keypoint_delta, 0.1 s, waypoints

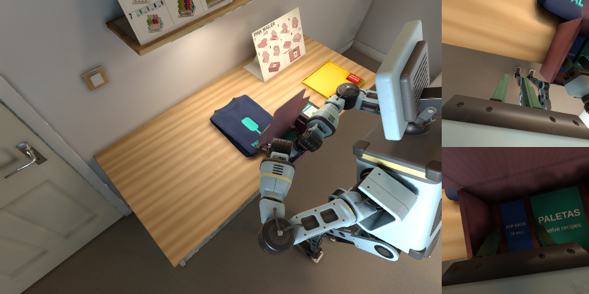R 319 1052 652, -30 89 33, 74 0 67, 64. L 229 958 485, 7 100 5, 74 -8 67, 28. Base. Camera 1090, 0 84 54, 100 0 0

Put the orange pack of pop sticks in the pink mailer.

R521415513498499502499499502 L502499499497500501497500501 B500500500
